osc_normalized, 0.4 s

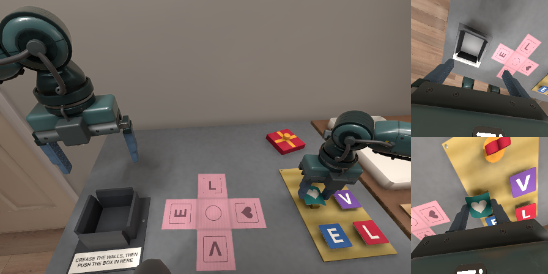R 327 -364 864, -1 0 -100, -30 -95 0, 51. L 402 110 1034, 0 0 -100, 0 -100 0, 110. Base. Camera 112 -20 1303, 74 -18 -65, -24 -97 0

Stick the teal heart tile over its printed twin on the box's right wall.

[0.006, 0.051, 0.033, -0.001, 0.000, -0.129, 0.09, 0.000, 0.000, 0.000, 0.000, 0.000, 0.000, -1.00, 0.000, 0.000, 0.000]
